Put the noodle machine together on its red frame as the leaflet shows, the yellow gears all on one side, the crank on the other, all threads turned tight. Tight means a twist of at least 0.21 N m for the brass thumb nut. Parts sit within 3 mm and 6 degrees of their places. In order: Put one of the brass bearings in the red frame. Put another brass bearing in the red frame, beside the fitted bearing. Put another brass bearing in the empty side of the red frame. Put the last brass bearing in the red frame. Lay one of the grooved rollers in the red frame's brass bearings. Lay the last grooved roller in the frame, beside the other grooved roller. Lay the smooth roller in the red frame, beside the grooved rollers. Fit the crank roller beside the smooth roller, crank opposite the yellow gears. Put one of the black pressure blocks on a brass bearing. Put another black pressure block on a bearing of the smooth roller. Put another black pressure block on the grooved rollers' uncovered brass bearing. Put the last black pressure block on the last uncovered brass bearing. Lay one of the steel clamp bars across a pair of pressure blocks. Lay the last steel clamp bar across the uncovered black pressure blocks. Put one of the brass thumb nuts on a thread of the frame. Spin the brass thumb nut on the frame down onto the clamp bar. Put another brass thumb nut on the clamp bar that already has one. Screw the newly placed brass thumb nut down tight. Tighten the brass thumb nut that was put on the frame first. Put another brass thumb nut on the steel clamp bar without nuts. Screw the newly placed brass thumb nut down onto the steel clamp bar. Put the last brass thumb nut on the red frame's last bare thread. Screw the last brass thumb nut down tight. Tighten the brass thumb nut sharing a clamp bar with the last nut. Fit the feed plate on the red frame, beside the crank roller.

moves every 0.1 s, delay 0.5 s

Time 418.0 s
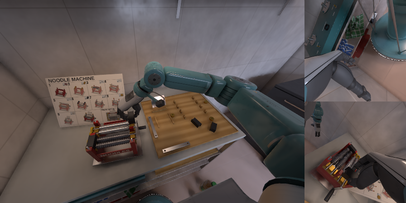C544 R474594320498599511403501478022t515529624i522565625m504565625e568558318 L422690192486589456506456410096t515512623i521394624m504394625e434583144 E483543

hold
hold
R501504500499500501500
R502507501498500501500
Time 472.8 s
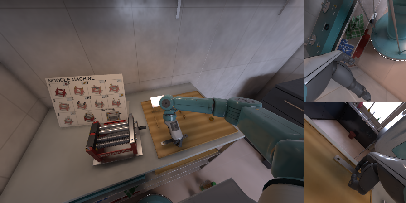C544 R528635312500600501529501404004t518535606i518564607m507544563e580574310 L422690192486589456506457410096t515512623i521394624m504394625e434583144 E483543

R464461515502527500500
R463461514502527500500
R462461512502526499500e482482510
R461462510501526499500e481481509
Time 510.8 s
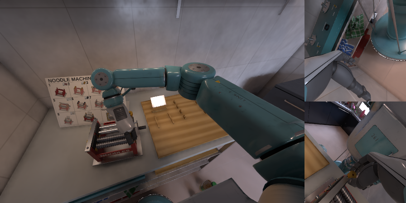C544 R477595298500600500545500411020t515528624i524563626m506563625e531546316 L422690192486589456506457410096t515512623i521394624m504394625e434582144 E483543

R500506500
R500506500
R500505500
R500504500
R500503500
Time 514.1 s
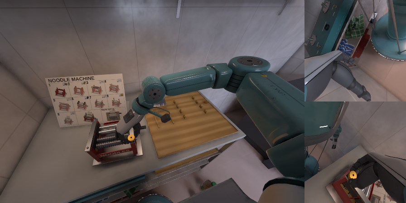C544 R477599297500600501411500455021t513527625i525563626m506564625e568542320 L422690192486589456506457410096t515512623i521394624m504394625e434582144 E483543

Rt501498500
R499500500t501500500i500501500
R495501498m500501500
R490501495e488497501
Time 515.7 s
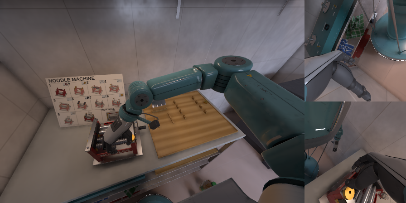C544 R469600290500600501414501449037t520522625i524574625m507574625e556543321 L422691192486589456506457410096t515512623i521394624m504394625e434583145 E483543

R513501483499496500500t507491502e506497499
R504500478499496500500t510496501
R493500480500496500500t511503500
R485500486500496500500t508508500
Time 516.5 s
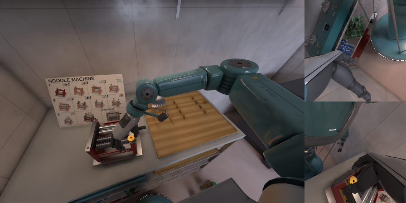C544 R475600292500600501421500439048t511511625i524574625m506574625e562545320 L421691192486589456506457410096t515512623i521394624m504394625e434583144 E483543

R508501518500496500500t491497501
R517502512500496500500t492492501
R521502502500496500500t495488502
R520502492500496500500t500485502
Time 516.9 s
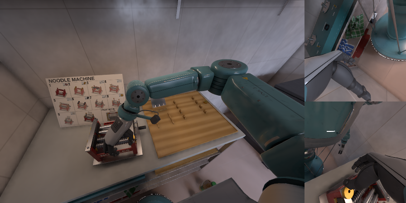C544 R470600290501600501424501435040t524518624i524574625m506574625e555545321 L422691192486589456506457410096t515512623i521394624m504394625e434583145 E483543

R514501483500496499500t506487502e507497500
R505500478499496499500t510495502e499496501
R494500481499496500500t511502501
R485500487500496500500t509509500
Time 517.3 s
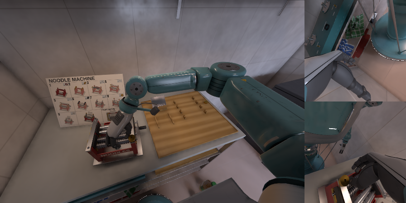C544 R471600296500600501429500430027t512532622i524574625m506574625e557547321 L422691192486589456506457410096t515512623i521394624m504394625e435583145 E483543

R482499496500496500500t504513500
R482499505500496501500t498515499
R488500514500495501500t495512499
R497501520500495501500t492505500
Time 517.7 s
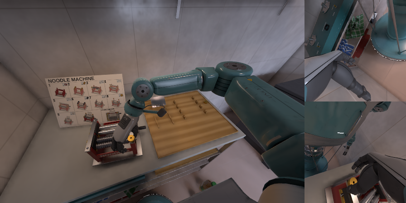C544 R476600291500600501433501426050t510509624i524574625m506574625e559546320 L422690192486589456506457410096t515512623i521394624m504394625e434583144 E483543

R508501518500496500500t491498501
R516501513500496500500t489492502
R520502504500496500500t492485503
R521503495500496500500t497480503e516498500
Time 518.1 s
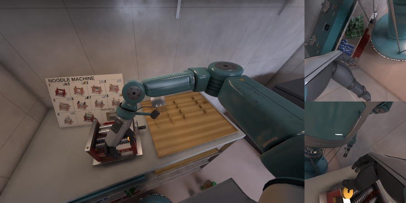C544 R470600289501600500437501422039t527520624i524574625m506574625e552547321 L422690192486589456506457410096t515512623i521394624m504394625e434582145 E483543

R516503486500496499500t503477504
R510503482500496498500t510476504
R502503483500496498500t516478504
R495504488499496498500t522483504
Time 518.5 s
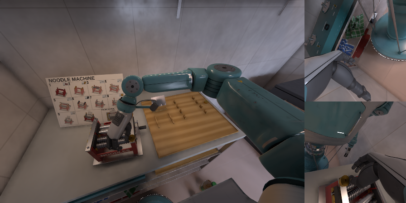C544 R471599295500600500442500419022t514537621i524574625m506574625e554548321 L422690192486589456506457410096t515512623i521394624m504394625e435582145 E483543

R490504496499497499500t527489504
R490503505499498499500t528495503
R496503513499498499500t527500501
R503503517499497499500t522502500
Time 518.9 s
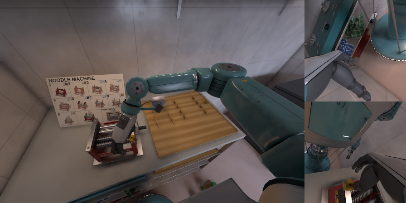C544 R475599291498600501447500415031t496527621i524574625m506574625e556548321 L422691192486589456506457410096t515512623i521394624m504394625e435583144 E483543

R512504515499497500500t517500500
R520503510499497500500t514497500
R524502500499497499500t513498500e518498501
R520500490500497499500t509504499
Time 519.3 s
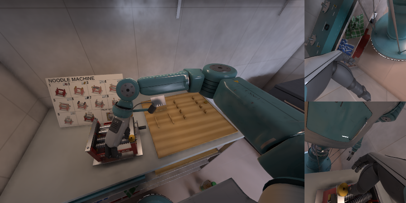C544 R471599289499600502453501412048t506511624i524574625m506574625e549548320 L422691192486589456506457410096t515512623i521394624m504394625e435583144 E483543

R510500485500497500500t494505500
R502500483500497500500t489505500
R493500485500496500500t487504500
R486500489500496500500
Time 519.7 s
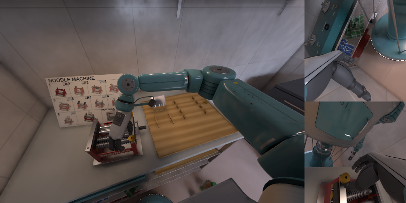C544 R472600295499600501458501409044t518515625i524574625m506574625e551550320 L422691192486589456506456410096t515512623i521394624m504394625e435583144 E483543

R482500499500496500500t493501500
R483500509500496500500t492500500
R488500520t491498500
R496501526t493495500
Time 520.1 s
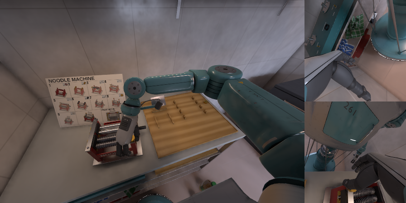C544 R478600290500600501463500407041t523518625i524574625m506574625e554549320 L422691192486589456506457410096t515512623i521394624m504394625e434583144 E483543

R511501524t496493501e511498502
R523500516t501497500e522497503
R518499509t503500500
R507499503t504501500
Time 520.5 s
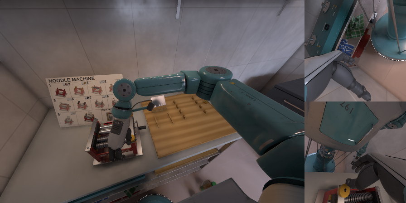C544 R472600288500600501468501405034t518525624i524574625m506574625e546550320 L422691192486589456506457410096t515512623i521394624m504394625e434583145 E483543

hold
hold
Rt500502500i500498500m500498500
Rt500505500
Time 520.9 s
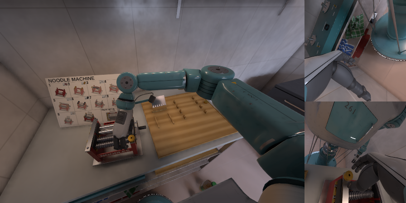C544 R475600297500600501469501405039t511519624i524574625m506574625e550549320 L422691192486589456506457410096t515512623i521394624m504394625e434583144 E483544

Rt500501500
R500501500
Rt500502500i500498500m500497500
Rt500508500i500492500m500492500
Rt500511500i500488500m500488500
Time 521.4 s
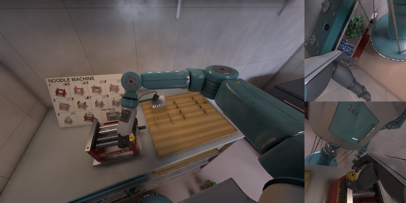C544 R477600298500600501469501405038t515521624i524573625m506573625e551549320 L422691192486589456506457410096t515512623i521394624m504394625e434583144 E483543

Rt500511500i500488500m500489500
Rt501507498i499498499m500499499
R500501501t502519493i498494497m499494496
Rt503530487i497488495m499489493
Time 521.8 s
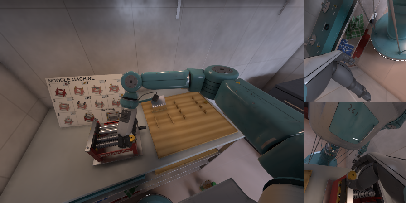C544 R477600298500600501469501405034t515523624i524571625m506571625e551549320 L422691192486589456506457410096t515512623i521394624m504394625e434583144 E483543

Ri498486494m499487493
R499500499500503500500t503530488i497482494m500485494
R500499499500517500500i497483494m500485494
R501499498500533500500t504530487
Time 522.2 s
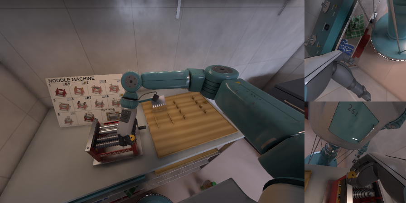C544 R477600298500600501469501405021t515528625i525564626m507563626e551549320 L422691192486589456506457410096t515512623i521394624m504394625e434583145 E483543

R502500498500541500500t504531487e535489500
R502500497500542501500
R501500496500542501500
R501500495499539500500
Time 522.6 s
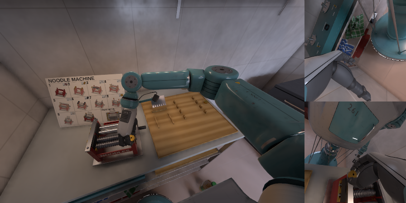C544 R477600298500600501468501405018t515531624i525564625m506563624e552550320 L422691192486589456506457410096t515512623i521394624m504394625e434583144 E483543

R500499495498525500500
Rt508531487i497485495
hold
R500499496500500500500t510531487
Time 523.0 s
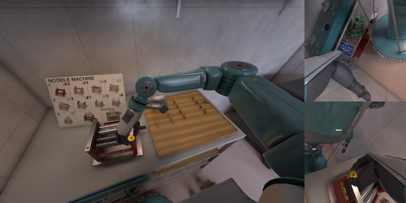C544 R478600297500600501423501436018t513530624i524563625m506563625e565545320 L422690192486589456506457410096t515512623i521394624m504394625e434582144 E483544

hold
hold
Rt509526491i498488496m499488495
Rt503510497i499495498m500495498
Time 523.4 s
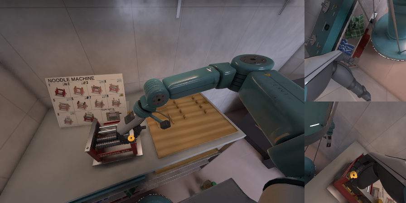C544 R477600297500600500405500469018t511530624i524562625m506563625e569541319 L422690191486589456506456410096t515512623i521394624m504394625e434582144 E483543

Rt499500500i500501500m500501500
Rt500499500
R501500497t500499500i500502500m500502500
Rt501499500i500503500m500502500
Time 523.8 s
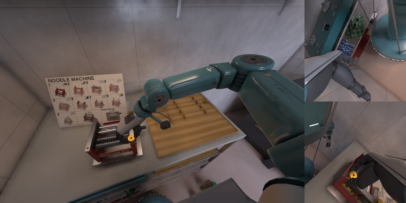C544 R477600297500600500405500470018t511530624i524563625m506563625e570541319 L422690191486589456506456410096t515512623i521394624m504394625e434582144 E483543

Rt502496499i500506500m500504499
Rt504493499i500507500m501507499
Rt504495500
Rm500502500
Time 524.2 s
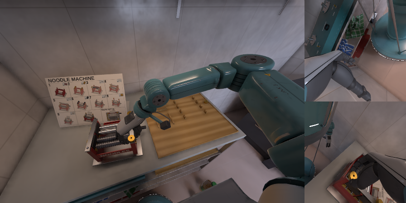C544 R477600297500600500405500470022t510527624i524563625m506565626e569541319 L422690192486589456506456410096t515512623i521394624m504394625e434582144 E483543

Rt501500500
R499500502t501501500
R498500505t501502500i500499500m500499500
R499500504t501508500i500493500m500493500
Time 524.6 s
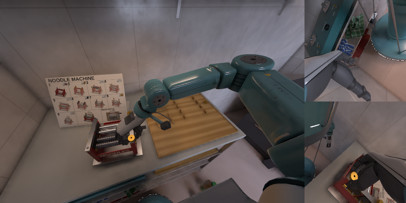C544 R478600296500600500405500469032t512523624i524569625m506570625e569541319 L422690192486589456506457410096t515512623i521394624m504394625e434582144 E483543

Rt500511500i500489500m500489500
Rt500510500i500489500m500489500
Rt500500501i500497500m500498500
Rt501510497i498497498m500498498
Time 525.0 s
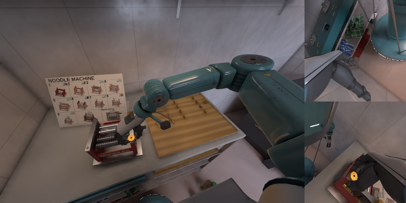C544 R477600297500600500405500469036t515521624i524572625m506572625e569541319 L422690192486589456506457410096t515512623i521394624m504394625e434582144 E483543

Rt503523491i498491496m500492495
Rt503530487i498487495m499488494
R499500500500502500500t503528489i498486495e500495500
R499500499500514500500t504529488i497483494m499486494e500494499
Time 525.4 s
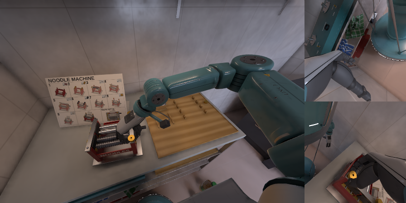C544 R477600298500600500405500469021t515528625i525564626m506564626e569541319 L422690192486589456506457410096t515512623i521394624m504394625e434582144 E483543

R500500498501529500500e503505499
R500500497500538500500i497484495m500487495
R499500497500542500500
R498500496500543500500
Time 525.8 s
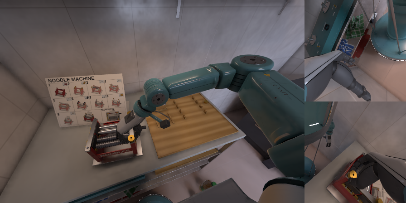C544 R477600298500600500405500470018t515530623i524564625m506563624e569541319 L422690192486589456506457410096t515512623i521394624m504394625e434582144 E483543

R497499496500542501500
R497499496500530501500
R497499496500513501500
R497499497500503500500
